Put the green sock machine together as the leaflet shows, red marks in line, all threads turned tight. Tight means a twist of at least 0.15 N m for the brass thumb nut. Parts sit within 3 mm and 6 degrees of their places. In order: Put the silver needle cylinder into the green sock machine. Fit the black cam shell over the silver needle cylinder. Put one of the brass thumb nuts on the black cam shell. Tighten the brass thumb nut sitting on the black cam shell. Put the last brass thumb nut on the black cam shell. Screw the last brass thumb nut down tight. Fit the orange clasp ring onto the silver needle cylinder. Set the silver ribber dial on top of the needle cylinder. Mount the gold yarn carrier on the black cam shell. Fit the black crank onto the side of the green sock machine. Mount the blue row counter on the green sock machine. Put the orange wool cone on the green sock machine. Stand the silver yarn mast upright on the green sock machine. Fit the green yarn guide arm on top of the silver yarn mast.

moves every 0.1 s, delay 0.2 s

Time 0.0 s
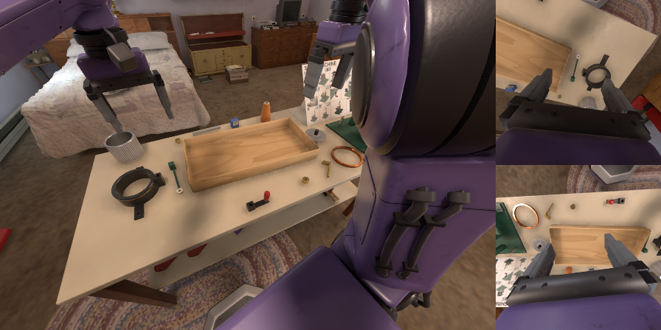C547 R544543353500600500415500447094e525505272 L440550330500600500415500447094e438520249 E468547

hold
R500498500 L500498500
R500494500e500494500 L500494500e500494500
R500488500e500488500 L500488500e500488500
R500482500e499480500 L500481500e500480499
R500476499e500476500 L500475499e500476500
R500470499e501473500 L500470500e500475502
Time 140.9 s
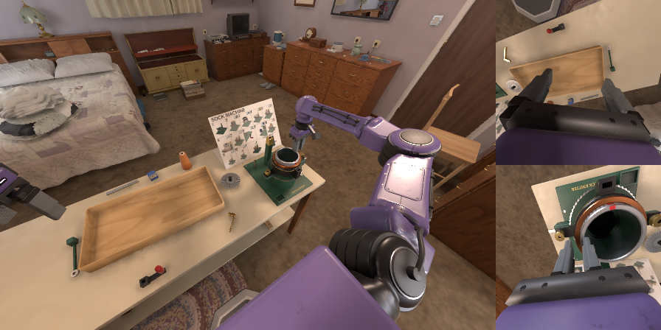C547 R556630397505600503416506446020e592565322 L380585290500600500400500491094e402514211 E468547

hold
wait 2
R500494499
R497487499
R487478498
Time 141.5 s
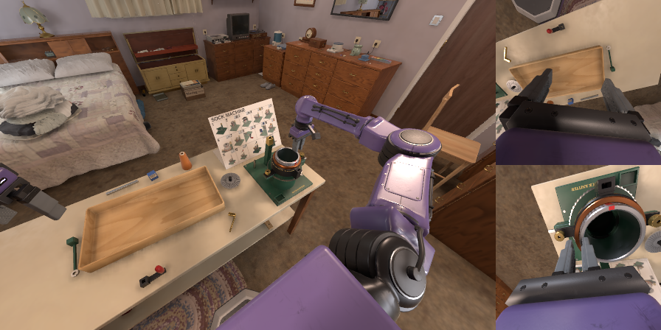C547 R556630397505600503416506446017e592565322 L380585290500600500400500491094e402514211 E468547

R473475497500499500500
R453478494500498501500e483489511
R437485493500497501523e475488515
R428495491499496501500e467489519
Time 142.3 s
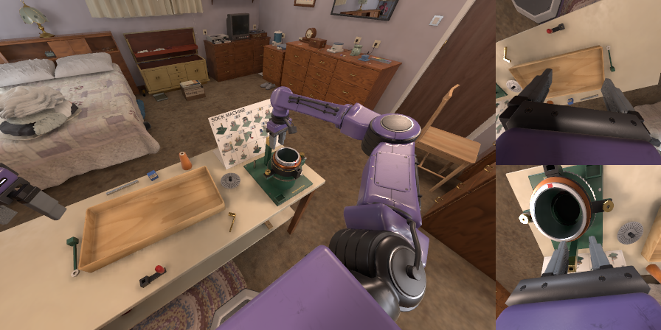C547 R527622394504600502419505442040e581560328 L380585290500600500400500491094e402514211 E468547

R439544492500497502500e457511516
R441548492499497502500e455519515
R442550492499497502500
R442551492499497502500
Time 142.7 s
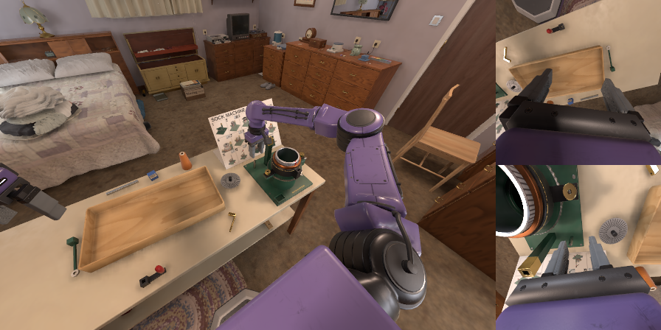C547 R505634391502600502421503439040e566560335 L380585290500600500400500491094e402514211 E468547

R443550492500497502500
R448546493500497502500
R455540494500497501500
R467529496500498501500
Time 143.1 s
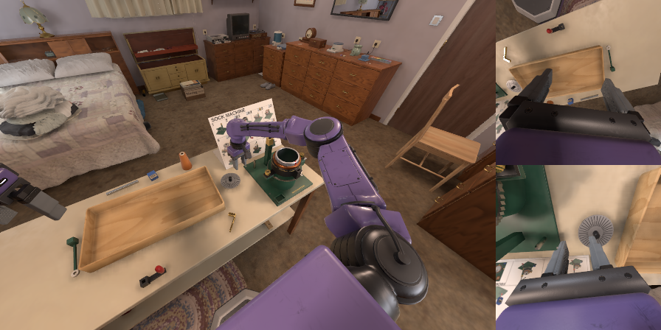C547 R485651388501600500423501436040e548568338 L380585290500600500400500491094e402514211 E468547

R478520497
R490510499
R496504500
hold
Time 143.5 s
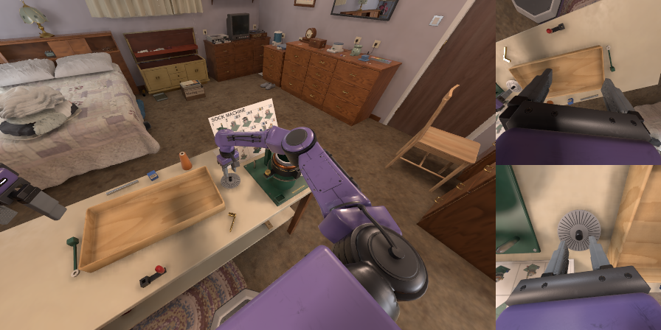C547 R473662386500600499424500435040e534576337 L380585290500600500400500491094e402514211 E468547

hold
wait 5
R501500501
hold
hold
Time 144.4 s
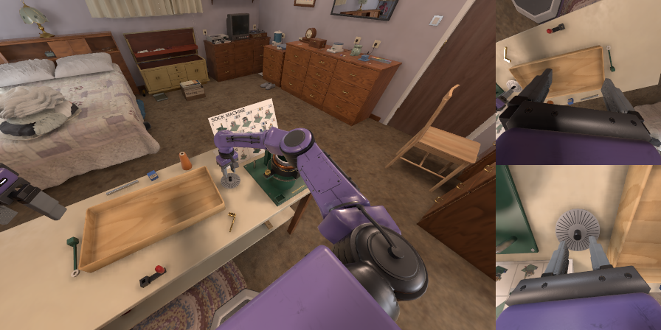C547 R473662387500600500424500435040e533576337 L380585290500600500400500491094e402514211 E468547

hold
R500504500
R501509500
R501519499e498515499
R502525500e497518498
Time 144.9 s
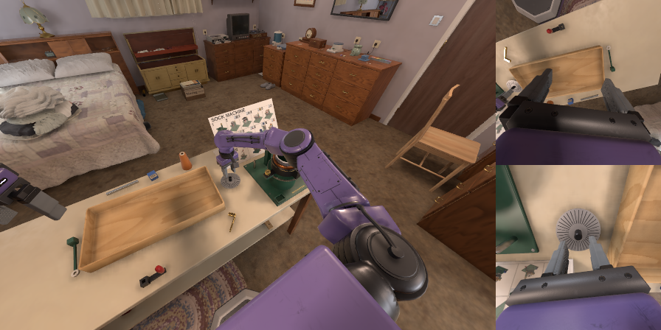C547 R473663387500600500424500435040e533576337 L380585290500600500400500491094e402514211 E468547

R501529499
R501526500
R500519499
R500512500
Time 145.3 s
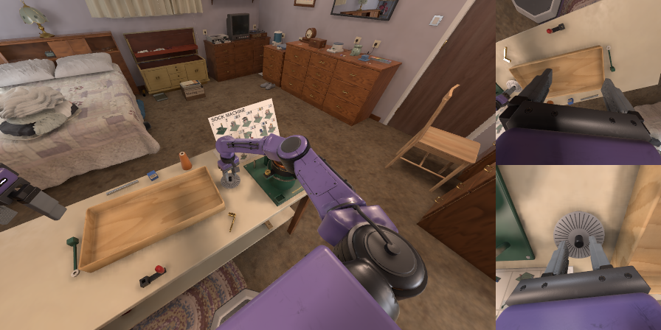C547 R474671387500600500424500435040e532581336 L380585290500600500400500491094e402514211 E468547

hold
hold
hold
R500500500500500500460
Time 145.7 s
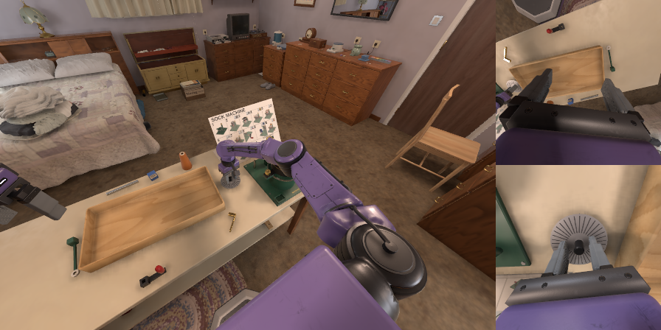C547 R474675387500600500424500435040e530584336 L380585290500600500400500491094e402514211 E468547

hold
hold
hold
hold
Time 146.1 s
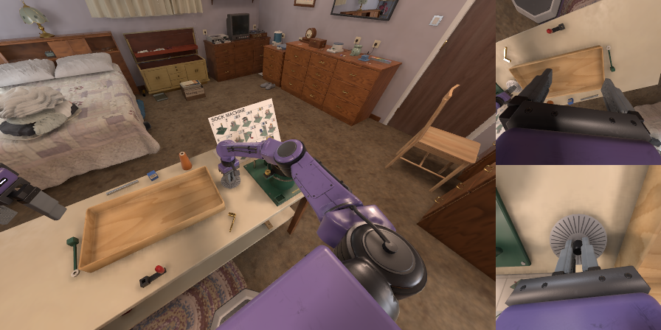C547 R474675387500600500424500435017e530584336 L380585290500600500400500491094e402514211 E468547

hold
R501494500
R502486500
R509470501
R519457500500501500500
R531445501500502500500e546463506
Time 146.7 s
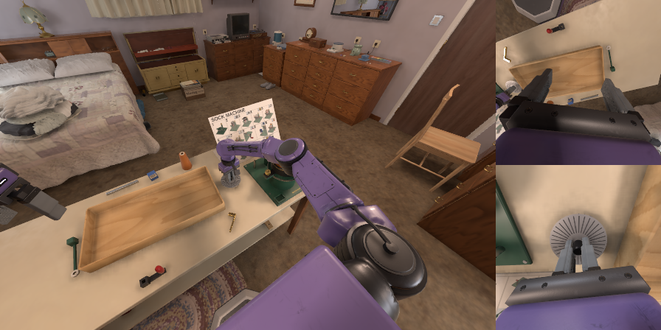C547 R474673387500600500424500435017e531583336 L380585290500600500400500491094e402514211 E468547

R540440501
R545438501500503500500
R547438501
R547439501500503500500e551472491
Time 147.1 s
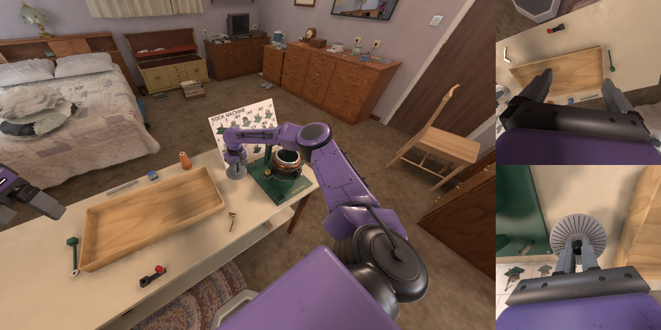C547 R484655387500600500423500436017e544572338 L380585290500600500400500491094e402514211 E468547

R547439501e547478489
R547440501499503500500e545482486
R549442501499503500500
R553450502499503499500
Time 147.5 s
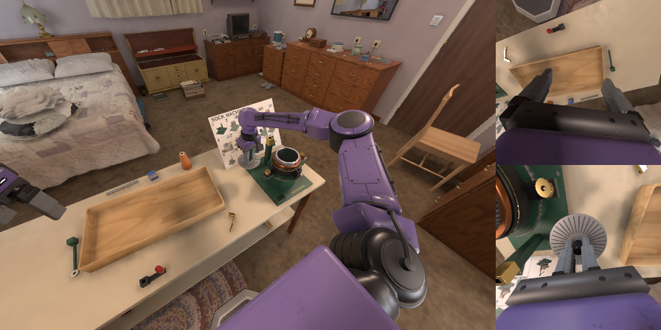C547 R500635388500600501421500438017e562561336 L380585290500600500400500491094e402514211 E468547

R558460502500503499500
R564476502500504499500
R567489503500504500500
R563503502500504500500
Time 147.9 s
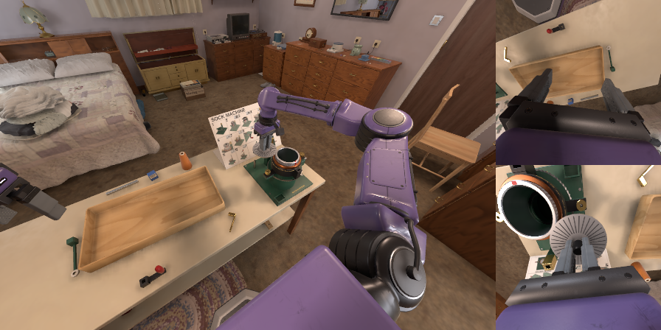C547 R518619388500600500419500441017e576557330 L380585290500600500400500491094e402514211 E468547

R554510502
R538513501500502499500
R524510501
R511506500
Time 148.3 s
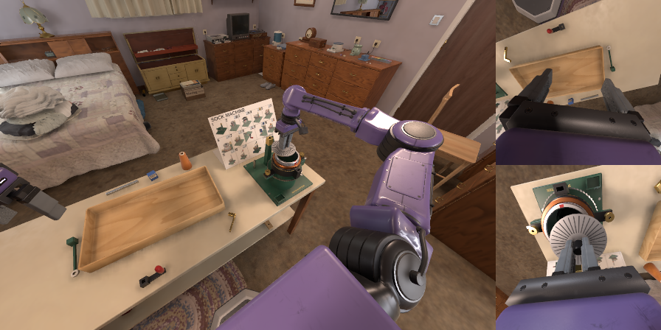C547 R539620389499600500417500445017e589561323 L380585290500600500400500491094e401514211 E468547

hold
hold
hold
hold
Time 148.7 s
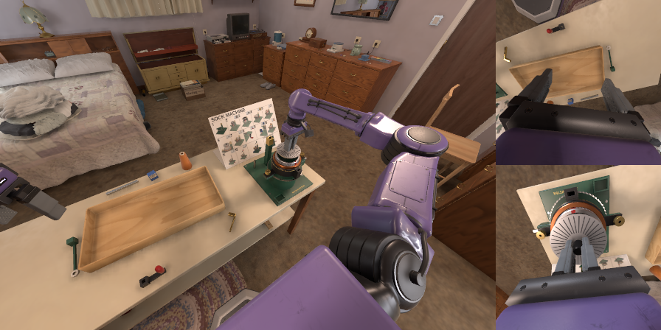C547 R543622389500600500416501445017e592563321 L380585290500600500400500491094e402514211 E468547

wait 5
R500499499
hold
hold
R500503499
R500508499499501501500e500505501
R500514499e500506501
R500515500e500506501
R500513500
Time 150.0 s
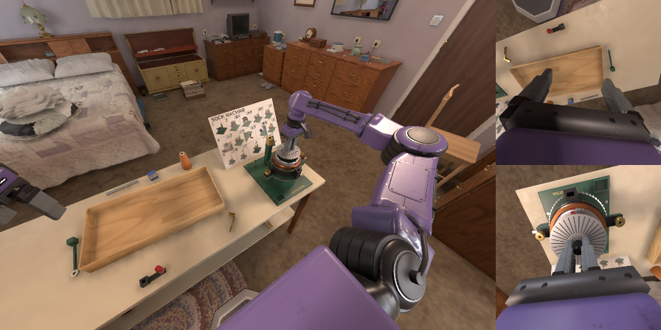C547 R543625389500600499416499446017e592564321 L380585290500600500400500491094e402514211 E468547

R500510500
hold
hold
hold
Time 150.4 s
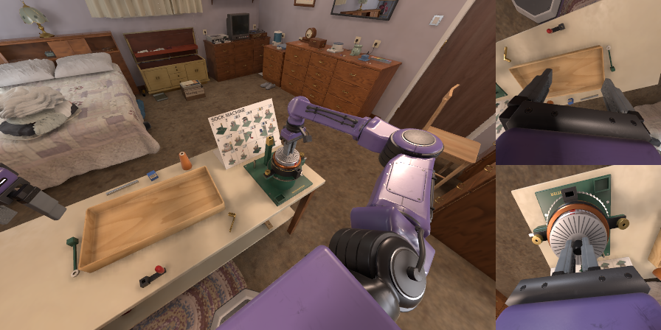C547 R543629389500600500416500446017e592565322 L380585290500600500400500491094e402514211 E468547

hold
R500501500500500500515
R500500500
hold
hold
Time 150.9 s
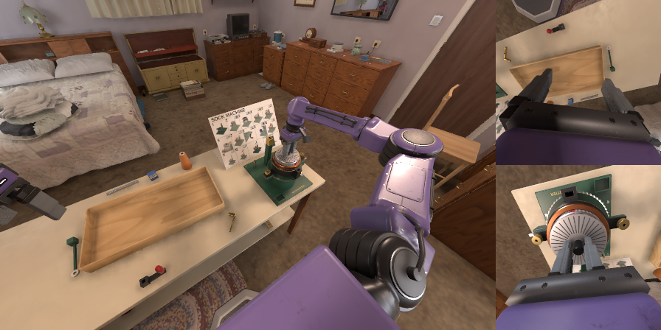C547 R543629389500600500416500446032e592565322 L380585290500600500400500491094e402514211 E468547

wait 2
R500493500
R499484499
R495471496499502501500
R488464491498504501500
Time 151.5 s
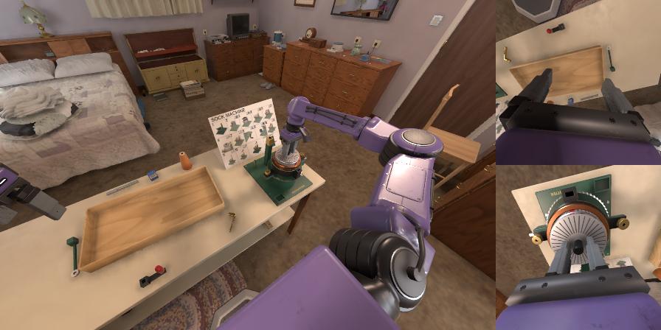C547 R543628389500600500416500446032e592565322 L380585290500600500400500491094e402514211 E468547

R473468481496509503500
R458481470493513504500
R448504461490517505500
R444523457488519505494e488499509
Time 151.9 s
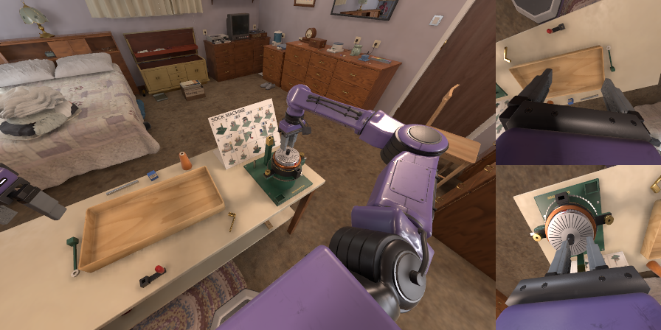C547 R538617386497600497413496452032e592562322 L380585290500600500400500491094e402514211 E468547

R445538455487519504500
R447545455487519503500
R449549455487518502500
R450550454486518500500
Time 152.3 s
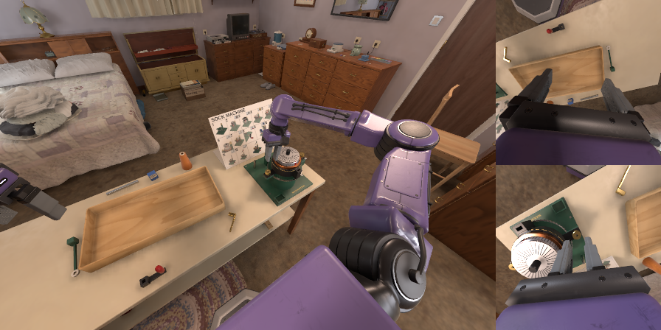C547 R519624371491598485405487473026e588561324 L380585290500600500400500491094e402514211 E468547

R451551453485518499500e469507518
R452551453485518497500e464510519
R454551452485518496500e459513519
R456551452485517494500e455516518
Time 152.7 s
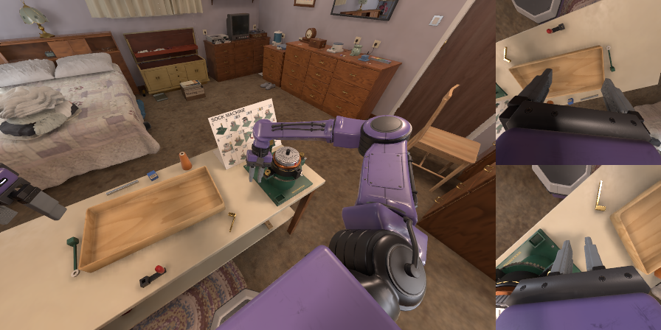C547 R502641356487595472401485496026e579561330 L380585290500600500400500491094e402514211 E468547

R460547455485516494500
R465542460487514494500
R474532470490511495500
R483523479494507496500
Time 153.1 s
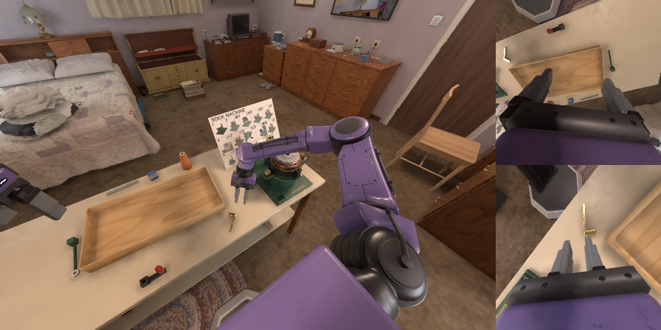C547 R488658340487590458402494517026e565566336 L380585290500600500400500491094e402514211 E468547

R491513490497504498500
hold
R499501499
hold
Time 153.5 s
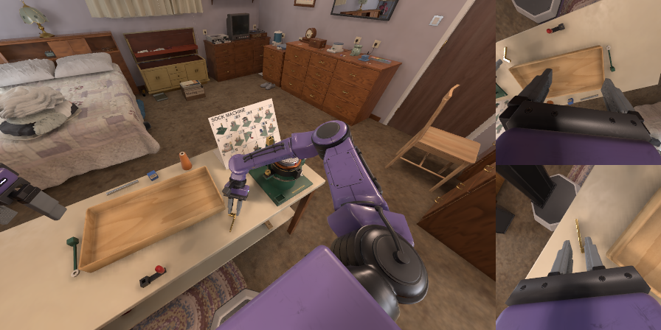C547 R482665333488587452403500525026e555570338 L380585290500600500400500491094e402514211 E468547

hold
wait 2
R499507499
R499514497500499500500
R498525494499498500500e491516501 Le501500500
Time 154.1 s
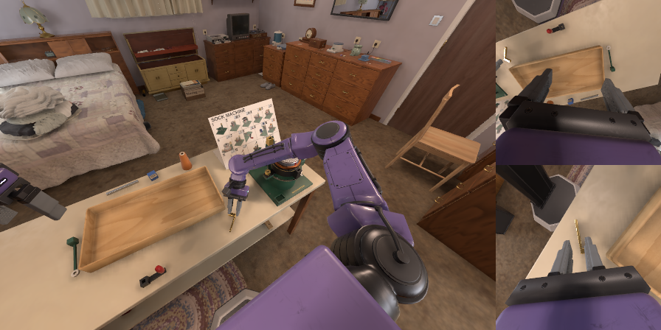C547 R482665333487587452403500526026e555570338 L380585290500600500400500491094e402514211 E468547

R498530492499497500500e489521501
R498528493
R499520495
R499510498
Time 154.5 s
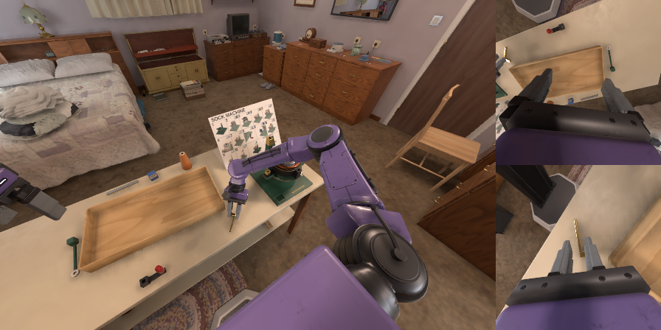C547 R481672331488586451403500524026e552574338 L380585290500600500400500491094e402514211 E468547

hold
hold
hold
R500500500500500500474
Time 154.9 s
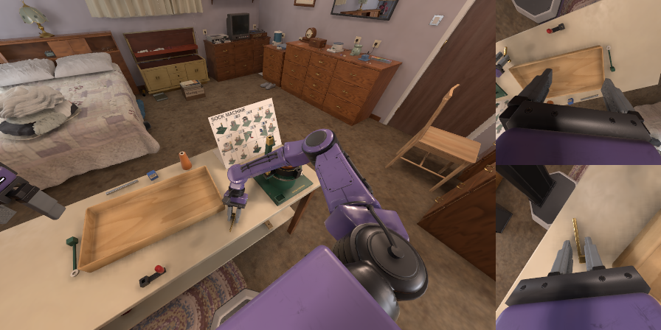C547 R481677330489586451403500523026e550577338 L380584290500600500400500491094e402514211 E468547

hold
hold
hold
hold
